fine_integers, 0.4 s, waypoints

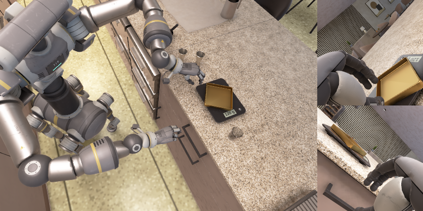R 766 45 941, 36 43 -83, 52 64 56, 35, tips 13 16 104, 20 63 105, 5 63 106, -9 34 55, -18 33 50. L 753 269 1053, 40 20 -89, -80 -40 -45, 20, tips 13 -23 104, 20 -56 105, 5 -55 105, -9 -34 56, -18 -33 50. Camera 822 -249 1705, -21 44 -87, 87 49 4
76584,4512,94109,9533,26557,8183,3468,1280,1566,10448,2021,6263,10519,481,6324,10563,-872,3393,5521,-1811,3257,4953,75258,26912,105327,-23176,14335,-3393,1990,1310,-2304,10446,1988,-5563,10536,526,-5545,10512,-861,-3393,5557,-1815,-3301,5017

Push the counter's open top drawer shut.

76294,4140,94570,9528,26579,8188,3426,1281,1530,10440,2029,6271,10515,481,6316,10566,-880,3331,5541,-1794,3273,4962,75254,26923,105403,-23171,14329,-3400,2057,1320,-2255,10471,2039,-5562,10544,565,-5580,10566,-862,-3391,5563,-1740,-3317,4942
